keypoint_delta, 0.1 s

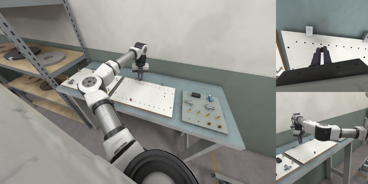R 17 444 574, 1 100 0, 100 -1 0, 10. Base. Head 28 46. Camera 494, 0 72 70, 100 0 0

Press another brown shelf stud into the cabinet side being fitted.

R498513502510500500490500500 B500500500
